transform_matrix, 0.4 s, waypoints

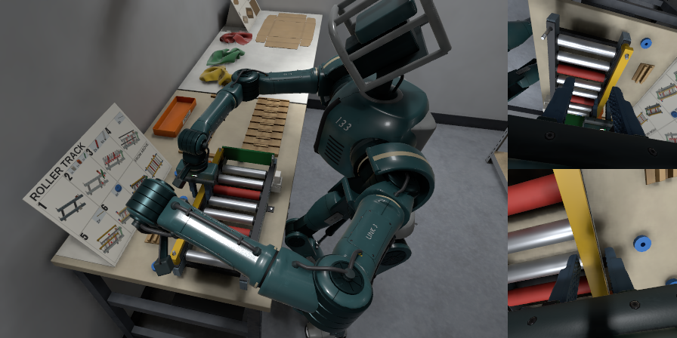R 496 31 96, 0 0 -100, 98 -21 0, 32. L 477 292 262, -8 -34 -94, 98 -22 0, 45. Base. Camera 338 681 843, 0 -71 -70, -100 1 0
right matrix: 0.212 0.977 0.001 0.496 0.977 -0.212 0.000 0.031 0.000 0.001 -1.000 0.096; gripper: 0.032
left matrix: 0.201 0.976 -0.080 0.477 0.915 -0.216 -0.339 0.292 -0.349 -0.005 -0.937 0.262; gripper: 0.045
base: 0.000 0.000 0.000

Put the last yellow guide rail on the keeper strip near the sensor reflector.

right matrix: 0.212 0.977 0.001 0.497 0.977 -0.212 -0.001 0.017 -0.001 0.001 -1.000 0.131
left matrix: 0.201 0.976 -0.080 0.477 0.915 -0.216 -0.339 0.292 -0.349 -0.005 -0.937 0.263
